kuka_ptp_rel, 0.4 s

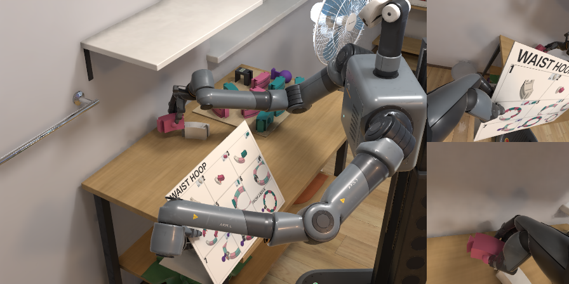R joints 27 32 -14 87 2 -87 92, 671 -379 89, 30 13 -94, 34 -94 -3, 32, tips 17 23 123, 26 71 125, 6 71 124, -14 68 121. L joints 45 48 -15 60 97 -104 13, 581 301 148, -67 -55 -50, -74 44 51, 0, tips 17 -39 124, 24 -52 125, 6 -53 124, -13 -53 121. Torso joints 614. Camera 510 1409 1205, 1 -82 -57, -100 0 -2

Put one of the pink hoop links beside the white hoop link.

R: PTP_REL {A1 -0.47, A2 -0.37, A3 -0.35, A4 -0.76, A5 -0.48, A6 1.12, A7 0.45}
R: GRIP(16.7)
L: PTP_REL {A1 0.03, A2 -0.01, A3 -0.01, A4 -0.05, A5 -0.01, A6 0.00, A7 -0.02}
